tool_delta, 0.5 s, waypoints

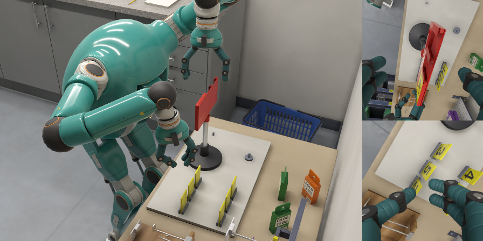R -2 822 902, 18 98 6, 95 -19 26, 17, tips 0 -18 143, 12 16 145, -12 16 145. L 76 668 1115, 1 99 -12, 97 -4 -23, 99, tips 0 58 146, 12 -57 147, -12 -57 147. Base. Camera 985, 0 60 80, 100 0 0

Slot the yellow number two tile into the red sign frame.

R464491544512491564511t500495502i500506502m500506502 L589463475483458452501t500501500i500499500m500499500 B500500500
